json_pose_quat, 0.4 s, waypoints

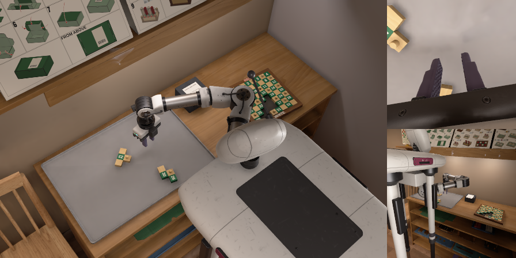R 663 26 78, 0 0 -100, 19 -98 0, 30. Base. Camera -209 531 1593, 44 -37 -82, -62 -78 3
{"arm": {"position": [0.663, 0.026, 0.078], "rotation": [0.000, 0.995, 0.097, -0.002], "gripper": 0.030}, "base": [0.000, 0.000, 0.000]}

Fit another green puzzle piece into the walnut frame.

{"arm": {"position": [0.674, 0.116, 0.066], "rotation": [0.001, 0.975, 0.221, -0.003]}}
